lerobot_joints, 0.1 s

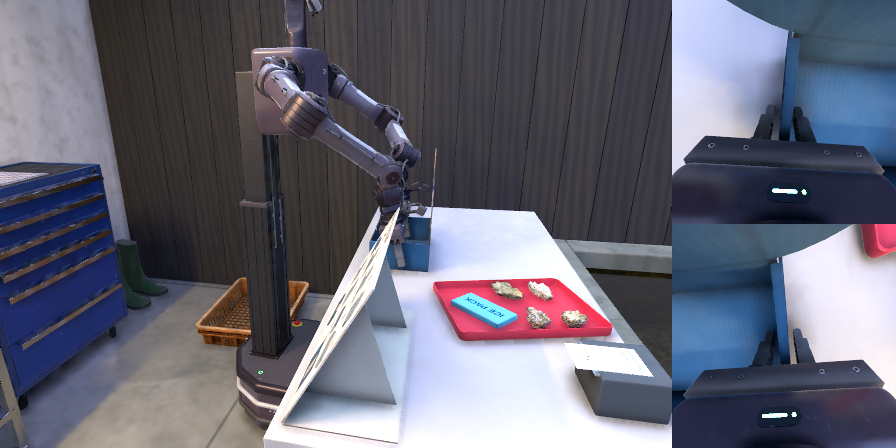R joints 65 53 -105 93 -44 -23 -62, 471 -260 831, 22 2 -97, 8 -100 0, 26. L joints 56 13 -92 77 -65 -41 -29, 449 -2 831, 22 2 -98, 8 -100 0, 26. Torso joints 852. Base. Camera 653 -1456 1342, -29 90 -31, 95 30 -2
{"right_j1.pos": 65.3, "right_j2.pos": 52.6, "right_j3.pos": -104.6, "right_j4.pos": 92.7, "right_j5.pos": -43.8, "right_j6.pos": -22.8, "right_j7.pos": -61.5, "right_grip.pos": 24, "left_j1.pos": 56.2, "left_j2.pos": 12.5, "left_j3.pos": -92.2, "left_j4.pos": 77.3, "left_j5.pos": -64.7, "left_j6.pos": -41.3, "left_j7.pos": -29.1, "left_grip.pos": 24, "t1.pos": 852.1, "forward.pos": 0.0, "left.pos": 0.0, "turn_left.pos": 0.0}

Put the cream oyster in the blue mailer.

{"right_j1.pos": 65.3, "right_j2.pos": 52.6, "right_j3.pos": -104.6, "right_j4.pos": 92.6, "right_j5.pos": -43.8, "right_j6.pos": -22.8, "right_j7.pos": -61.5, "right_grip.pos": 24, "left_j1.pos": 56.2, "left_j2.pos": 12.6, "left_j3.pos": -92.2, "left_j4.pos": 77.3, "left_j5.pos": -64.7, "left_j6.pos": -41.3, "left_j7.pos": -29.1, "left_grip.pos": 24, "t1.pos": 852.0, "forward.pos": 0.2, "left.pos": 0.0, "turn_left.pos": 0.0}
